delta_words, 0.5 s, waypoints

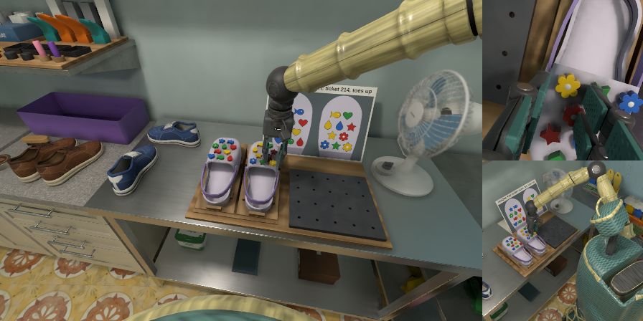R 105 449 524, 0 100 0, -99 0 17, 35. Base. Camera 614, 0 67 74, 100 0 0

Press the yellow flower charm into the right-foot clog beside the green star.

R right 1 up 7 away 5 tipaway 6 tipright 1 B500500500
